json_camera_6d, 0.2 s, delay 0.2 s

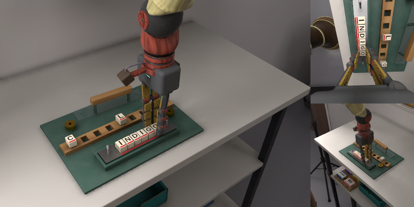R 1 48 797, -3 77 64, -59 -53 61, 23. Camera 597, 3 -77 -64
{"arm": {"position": [0.001, 0.048, 0.797], "rotation": [-0.806, 0.356, -0.473, -0.590, -0.529, 0.609], "gripper": 0.023}}

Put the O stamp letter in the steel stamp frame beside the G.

{"arm": {"position": [0.001, 0.049, 0.798], "rotation": [-0.806, 0.356, -0.473, -0.591, -0.528, 0.609], "gripper": 0.038}}
